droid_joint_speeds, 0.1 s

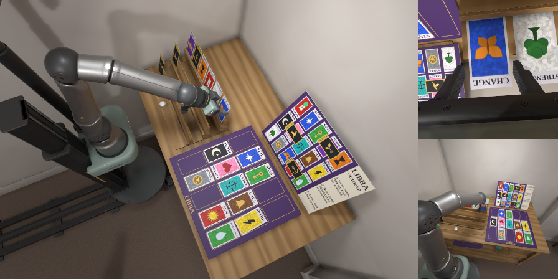R joints -7 6 -29 115 37 26 -48, 556 -146 995, 64 -2 -77, 4 100 1, 72. Torso joints 391. Camera 301 -595 1860, 16 35 -92, 91 -41 0

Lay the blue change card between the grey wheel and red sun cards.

[0.03, 0.07, 0.03, 0.00, 0.13, -0.04, -0.12, 0.35, 0.000]
